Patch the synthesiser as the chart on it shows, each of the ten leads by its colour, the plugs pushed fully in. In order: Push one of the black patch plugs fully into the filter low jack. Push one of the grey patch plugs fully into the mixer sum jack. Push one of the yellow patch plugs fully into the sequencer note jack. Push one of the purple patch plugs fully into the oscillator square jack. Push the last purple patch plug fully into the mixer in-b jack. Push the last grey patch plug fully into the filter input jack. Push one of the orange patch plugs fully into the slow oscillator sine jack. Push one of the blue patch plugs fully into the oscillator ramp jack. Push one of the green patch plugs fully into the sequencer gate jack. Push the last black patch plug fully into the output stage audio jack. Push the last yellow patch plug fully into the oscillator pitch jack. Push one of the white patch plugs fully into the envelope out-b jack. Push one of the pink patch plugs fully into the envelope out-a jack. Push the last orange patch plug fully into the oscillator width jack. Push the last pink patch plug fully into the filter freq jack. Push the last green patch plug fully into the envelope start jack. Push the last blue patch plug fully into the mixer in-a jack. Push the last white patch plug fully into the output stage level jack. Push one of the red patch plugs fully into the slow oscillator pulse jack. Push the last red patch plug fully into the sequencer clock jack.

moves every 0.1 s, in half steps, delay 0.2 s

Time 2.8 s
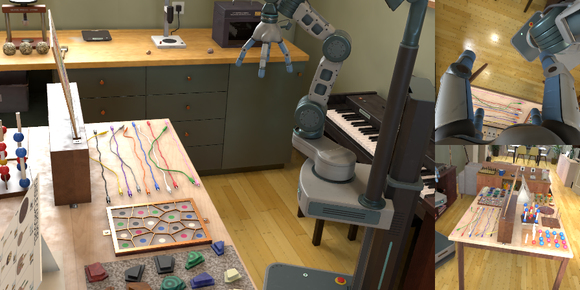C527 R552646702500600500482500402160t500407658i593500658m500593658r407500658e611620685

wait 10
R500494500
R500480500e500482500
R500468500e502464499
R500464500e504458499
R500472500e502470499
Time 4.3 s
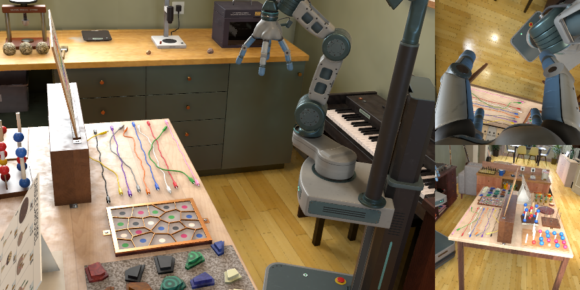C527 R552643702500600500482500402160t500407658i593500658m500593658r407500658e611619686

hold
hold
hold
hold
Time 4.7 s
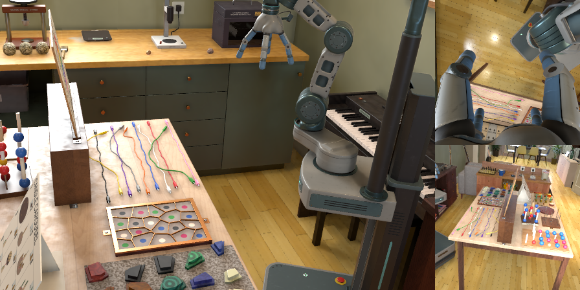C527 R552639702500600500482500402160t500407658i593500658m500593658r407500658e611612685

hold
B504500500
B514500500
B528500500
B541500500
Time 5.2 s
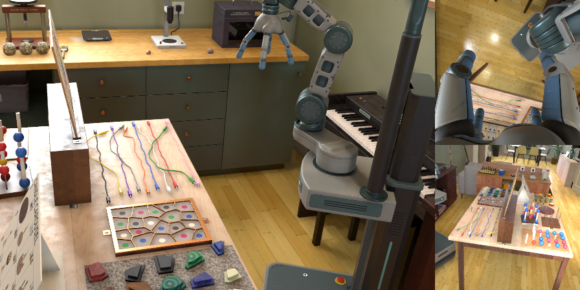C527 R552639702500600500482500402160t500407658i593500658m500593658r407500658e611612685

B551500501
B557500501
B560500501
B559500501
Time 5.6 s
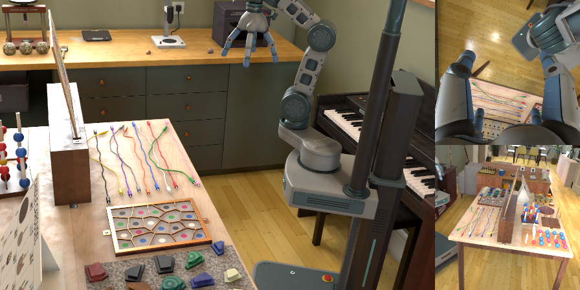C527 R536639705500600500482500402160t500407658i593500658m500593658r407500658e594612688

B554500501
B546500500
B535500500
B522500500
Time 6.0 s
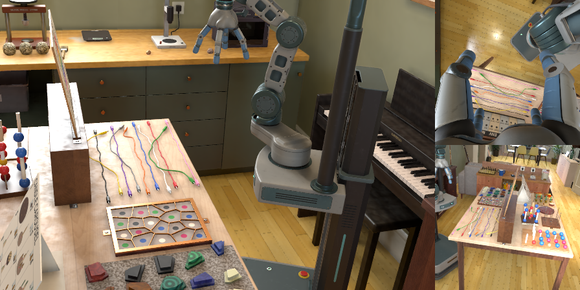C527 R510639709500600500482500402160t500407658i593500658m500593658r407500658e569612693

hold
hold
R501500497t500501500i499500500m500499500r501500500 B500500500
R486506484500502500500t500512500i488500500m500488500r512500500
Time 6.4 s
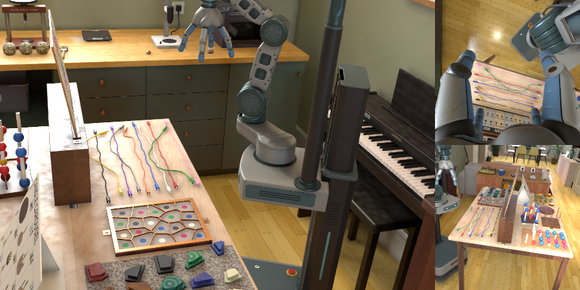C527 R499639711500600500482500402160t500407658i593500658m500593658r407500658e558612695

R469512464500506500500
R454518442500508500500t500511499i489500499m500489499r511500499
R443524427500510500500t500511499i490500499m500490499r510500499
R434526421500512500500t500512500i489500500m500489500r511500500
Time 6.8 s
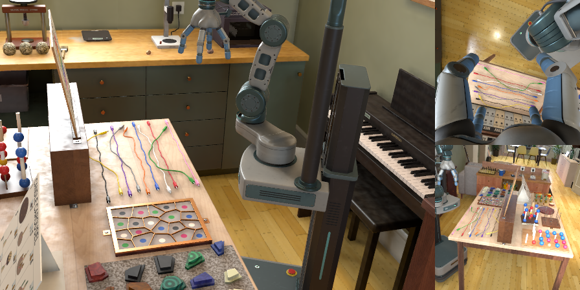C527 R497640708500600500480500402148t500417658i584500658m500584658r416500658e557612694

R434526421500512500500t500513500i488500500m500488500r512500500
R436526421498512501500t500513500i488500500m500488500r512500500
R434526419498512501500t500512500i488500500m500488500r512500500
R434526419499512503500t500512500i488500500m500488500r512500500
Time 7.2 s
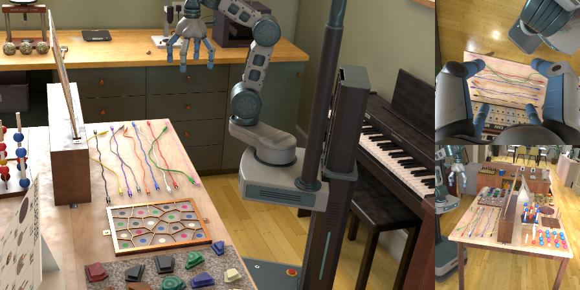C527 R484645691500600501472501404121t500431657i572500658m500571658r429500658e548612692

R434526421499512503500t500512500i488500500m500488500r512500500
R436526421498512501500t500512500i488500500m500488500r512500500
R434526421498512501500t500512500i488500500m500488500r512500500
R435528423498510507500t500512500i488500500m500488500r512500500
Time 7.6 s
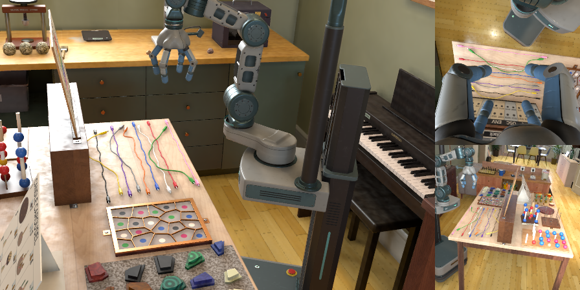C527 R470651674500600500463500407091t500447657i557500658m500557658r443500658e536611686

R438530426496510512500t500512500i488500500m500488500r512500500
R449532439493508522500t500512500i488500500m500487500r512500500
R461532456489506529500t500512500i487500500m500487500r513500500
R479528478489504536500t500512500i487500500m500487500r513500500e561500500
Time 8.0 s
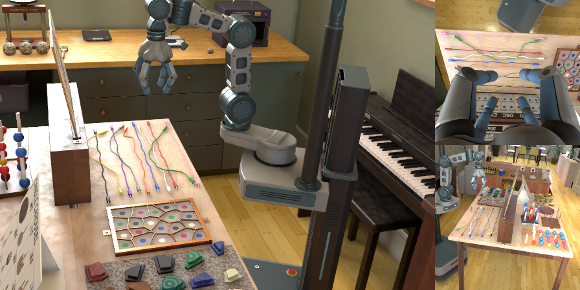C527 R456657658497600499456498410061t500462657i543500658m500543658r457500658e525611679

R491524493490502537500t500505500i487500500m500487500r513500500e575504514
R496522499490500537500t500505500i492500500m500494500r508500500e577508526
R497522503487500536500i494500500m500494500r506500500
R498522501487500536500t500504499i495500498m500495498r505500498
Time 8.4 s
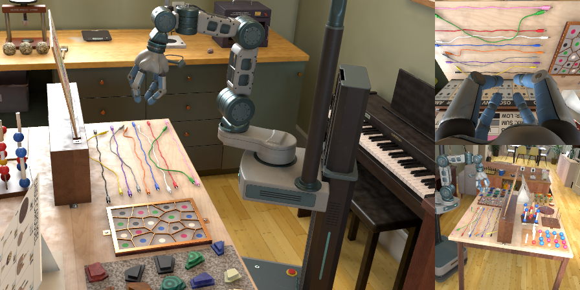C527 R449664651474596493455481413032t500476658i528500658m500527658r472500658e534611678

R498524501489498536500t500511495i484500492m500483492r516500492
R498526501490498537500t500501500i499500500m500498500r501500500
R498526501490500537500t500497502e553524537
R498526501489500536500e546524535
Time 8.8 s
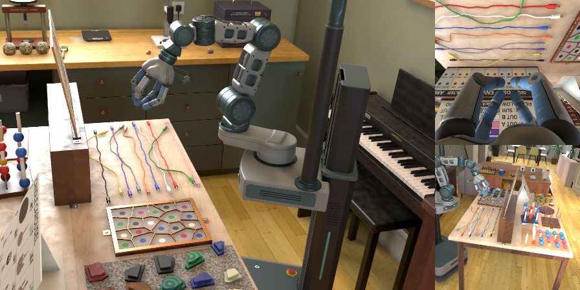C527 R448668651450585485463463415017t500482656i518500655m500518656r482500655e548614685

R496526501488500534500t500498501e536522532
R495522504491500529500e512508547
R499516503495500521500e488492562
R501510502496500514500e483488548
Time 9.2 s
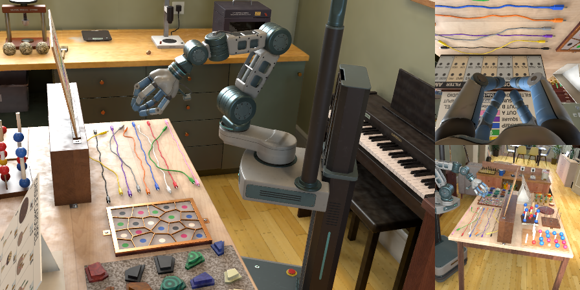C527 R446674650430568479474448419021t500479658i521500657m500520657r479500657e558619692

R502506499499500509500e490492525
hold
hold
hold
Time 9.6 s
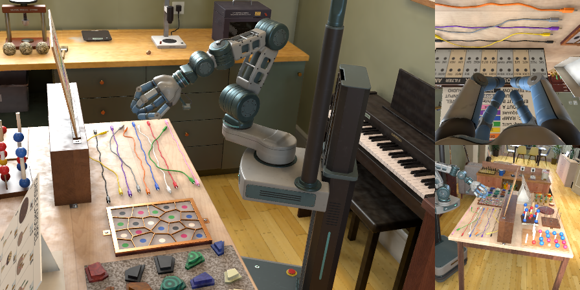C527 R446676650423559477481443420021t500479658i521500657m500520657r479500657e555617701

hold
hold
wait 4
R500504494499492498500
R499510485501484496500
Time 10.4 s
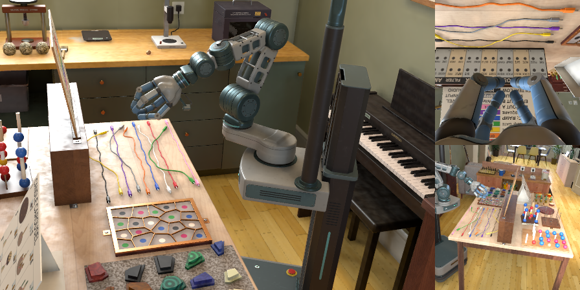C527 R446676650422559477481443420021t500479658i521500657m500520657r479500657e555617701

R497518478502476493500e481478483
R496522470503468490500e470476481
R497524467503464490500
R497524467504464492500
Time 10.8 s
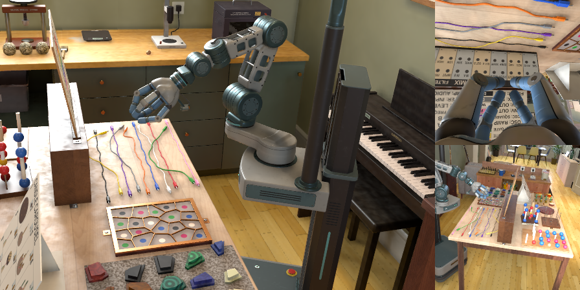C527 R446679646429562468489445417021t500479658i521500657m500520657r479500657e554615699

R497524467504464492500
R497524467504464492500
R499524466506464494500
R498524465506464494500
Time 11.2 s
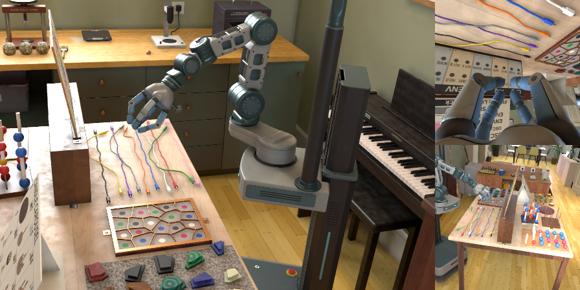C527 R445684639443567452508447415021t500479658i521500657m500520657r479500657e545612694

R496526465506464494500
R496526465507464495500
R496524463507464495500
R493524462507464495500
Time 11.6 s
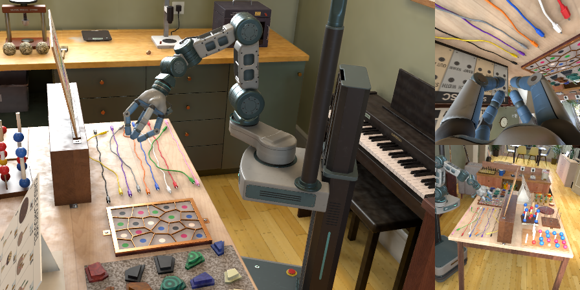C527 R445690631461572443528451418021t500479658i521500657m500520657r479500657e532612691

R489526462509464495500
R486526460509464497500
R481524458510466499500
R476524455508466499500
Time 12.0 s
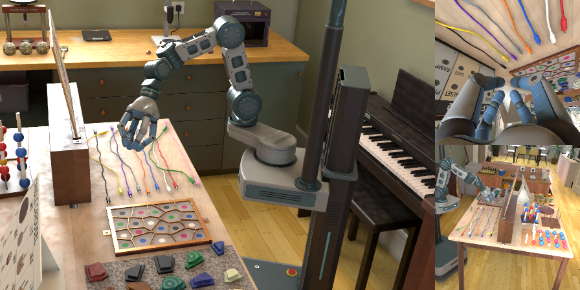C527 R444695623479577440548454425021t500479658i521500657m500520657r479500657e517614687

R472526455508466499500
R468526456508464499500
R468524456508464499500
R469526454511466500500
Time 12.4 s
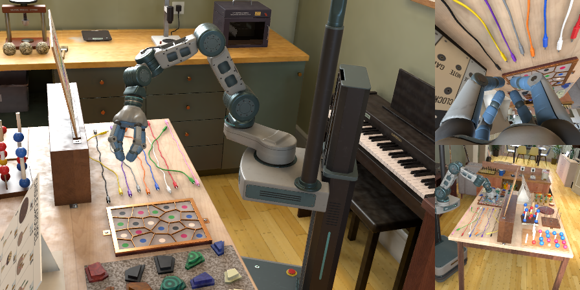C527 R439700613495581442566458437021t500479658i521500657m500520657r479500657e501620679

R470528451509466501500
R471530449509466501500
R480532456507474502500
R491528463503484503500
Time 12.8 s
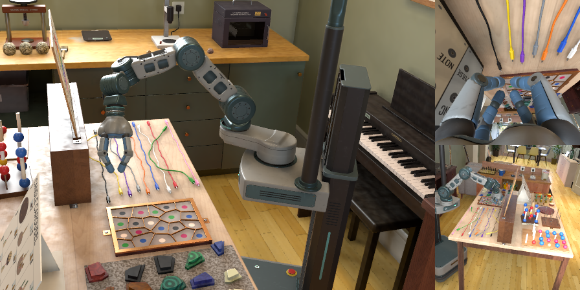C527 R433706604510585448580462454021t500479658i521500657m500520657r479500657e485630669

R498518477501494502500
R500510487
R500504494
R501502497
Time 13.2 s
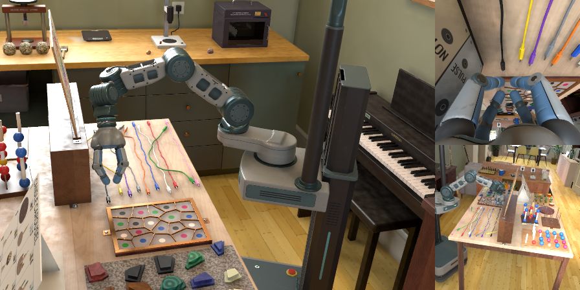C527 R431712597515586452585464462021t500479658i521500657m500520657r479500657e477637660

hold
hold
hold
R493530498498496513500
R489560498496494525500
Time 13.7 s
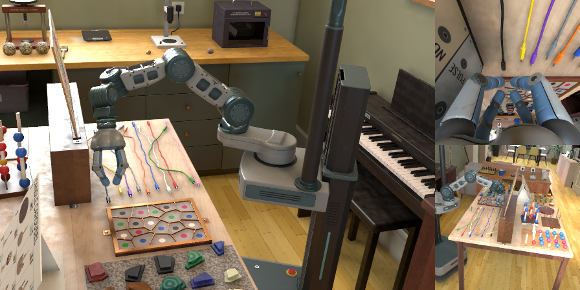C527 R431712596514586452585464461021t500479658i521500657m500520657r479500657e477637660

R492556503495496527500
R498534505495498523500
R501518504496500514500
R501512502
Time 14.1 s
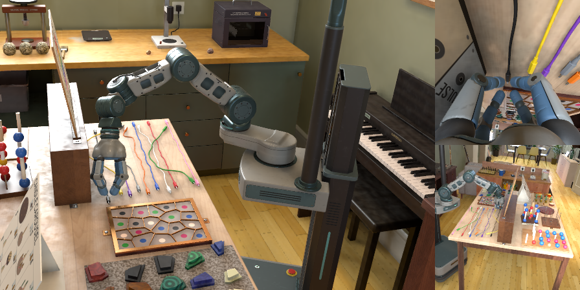C527 R429722596503586449591476465021t500479658i521500657m500520657r479500657e480637662

hold
hold
hold
Rt500506500i495500500m500495500r505500500
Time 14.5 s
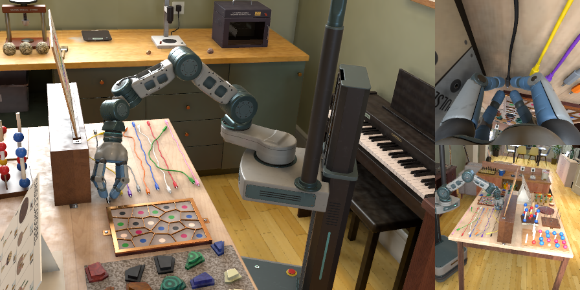C527 R429724596500586448592479465021t500479658i521500657m500520657r479500657e482637663

hold
Rt500506500i495500500m500495500r505500500
Rt500506500i495500500m500495500r505500500
Rt500506500i495500500m500495500r505500500
Rt500506500i495500500m500495500r505500500
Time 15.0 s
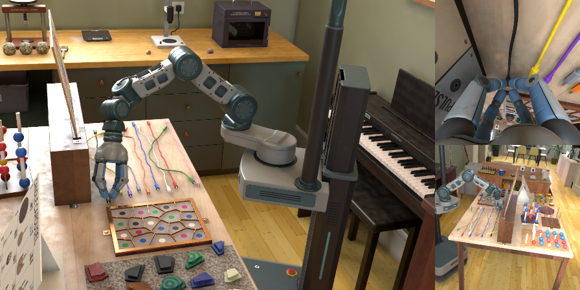C527 R429724596500586448592480465011t500485658i517500657m500516657r483500657e482636663

Rt500501499i494500500m500495500r505500500
Ri493500500m500494500r506500500
Ri492500498r507500499
Rt500507497i492500495m500493496r507500496
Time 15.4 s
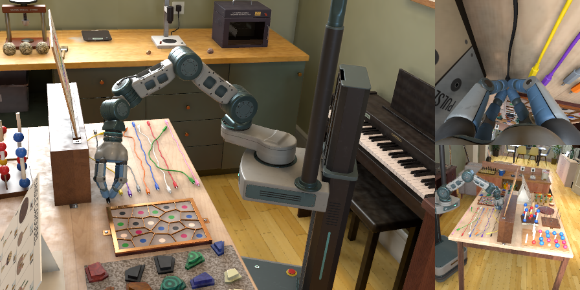C527 R429724596499586448592480465003t500489659i514500659m500511658r487500658e482636663

Rt500513494i483500489m500484490r516500490
Rt500518490i475500483m500476483r524500483
Rt500519489i472500482m500476483r525500483
Rt500513493i479500488m500484490r517500489
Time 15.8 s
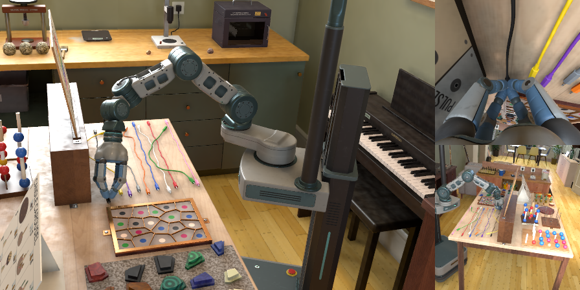C527 R429724596500586448591480465001t500489658i513500659m500509658r489500658e482636663

Rt500509496i485500492m500490495r511500494
Rm500490494
hold
hold
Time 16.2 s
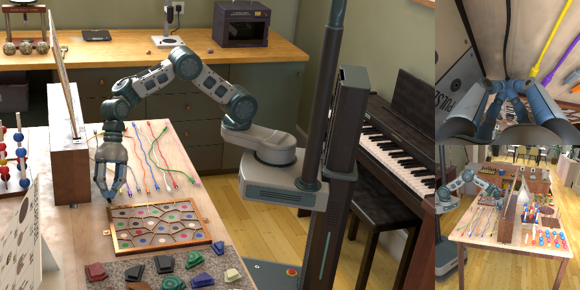C527 R429724596500586448591480465000t500490658i514500659m500508657r489500658e482636663

Rt500512494i481500489m500486491r516500491
Rt500513493i480500488m500485491r517500490
hold
R500498500i479500488m500485491
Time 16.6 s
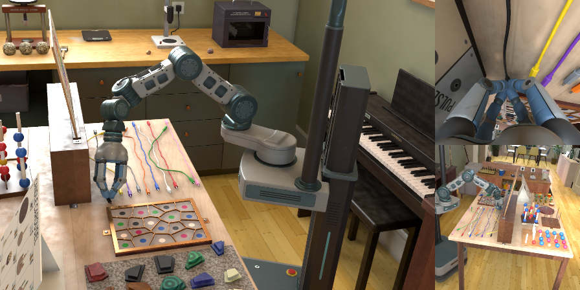C527 R429724596500586448591480465000t500490658i514500659m500508657r489500658e482636663

hold
R500496500
R500488500
R503478501500502500500
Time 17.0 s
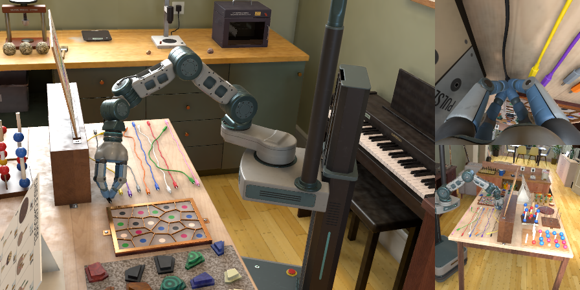C527 R429724596500586448591479465000t500491658i514500659m500508657r489500658e482636663

R507460508502506495500
R512444517503514490500
R522434533502524489500t500513492i477500486m500483489r519500488
R533432546502532487500t500516491i474500484m500480487r522500486
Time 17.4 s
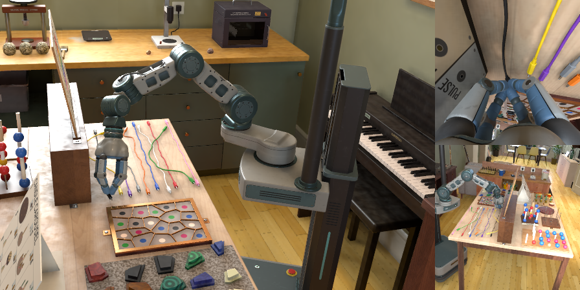C527 R430719597500586449591479463000t500491658i514500659m500508657r489500658e484634664

R537434553503536484500t500518489i471500481m500477484r525500483
R534442554503538484500t500519488i468500478m500474481r528500480
R527452554502538487500t500521486i465500475m500471479r531500478
R522456558500538487500t500523484i462500471m500469475r534500474
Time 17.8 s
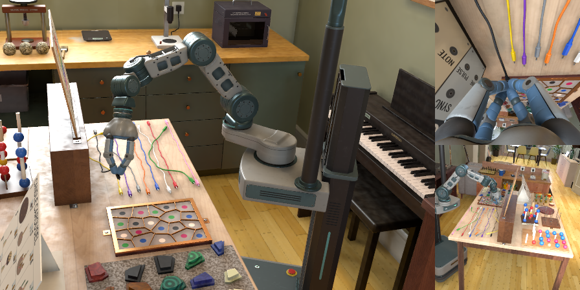C527 R436705606497587451578471444000t500491657i514500659m500508657r489500658e494624670

R516462558499538492500
R510468558499540496500m500469476
R504474560499540498500
R498478562500540500500
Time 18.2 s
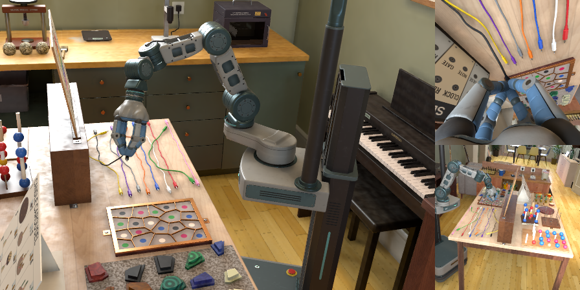C527 R441695618490587453556466425000t500492657i514500659m500507656r490500657e507617679

R492482562502540499500
R490484563502538499500
R484488565500538500500
R481492568500540500500t500521487i464500475m500472479r531500478
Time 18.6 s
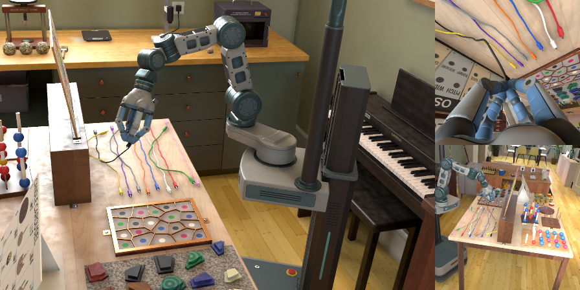C527 R440690631476587457531465412000t500492657i514500659m500507656r490500657e518614685

R476496572502540499500t500515491i472500482m500480486r523500485
R473500575502540499500t500512494i477500487m500484491r518500489
R466506584500540500500t500511494i479500488m500486492r517500490
R459514590500540500500
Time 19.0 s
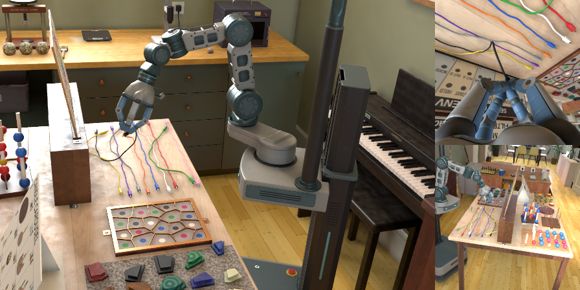C527 R436688646465587466505465406000t500492657i514500660m500507656r490500657e524612688

R454522594502536499500m500485491e481506517
R450528594503534501500
R448532594501530502500t500514492i476500485m500482488r521500487
R445536591500528500500t500516490i472500482m500479485r524500484
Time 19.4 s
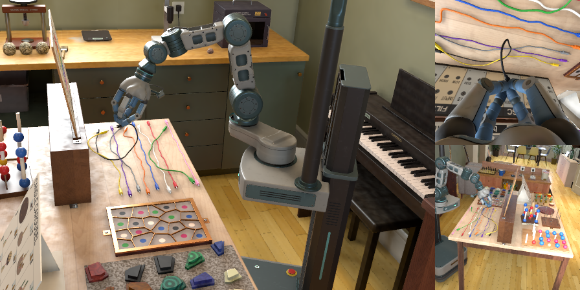C527 R428691665458588477478466409000t500491657i514500660m500508657r489500658e523613691

R442538588500526500500t500518489i469500479m500476483r527500482
R439540585501526502500t500520487i466500476m500473480r530500479
R432544572501522502500t500522486i463500473m500470478r533500476
R428546555503518501500t500523484i462500471m500469476r534500474
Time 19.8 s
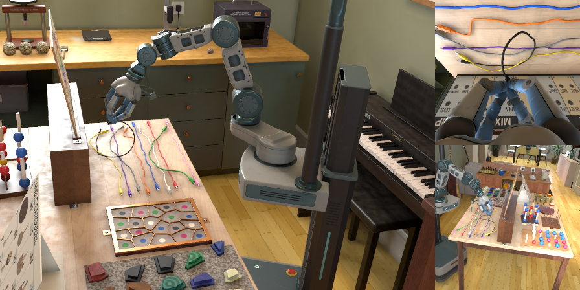C527 R416699685454588486459466416000t500492657i514500660m500507656r489500657e513616695

R433540526503512501500
R446528498
R464514487
R477504489t500520487i464500475m500472480r531500478
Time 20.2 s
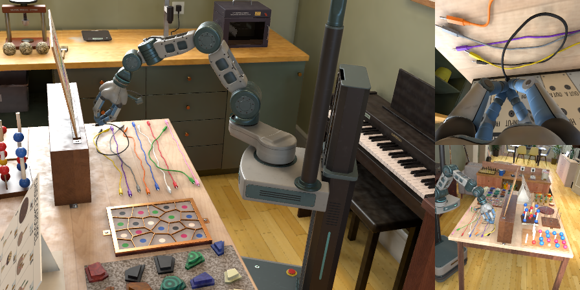C527 R401708697453588493448466422000t500492657i514500660m500507656r489500657e499624696

Rt500515491i472500482m500480486r524500485
R497498497t500511495i479500488m500486492r517500491
Rr517500490
Rt500511494
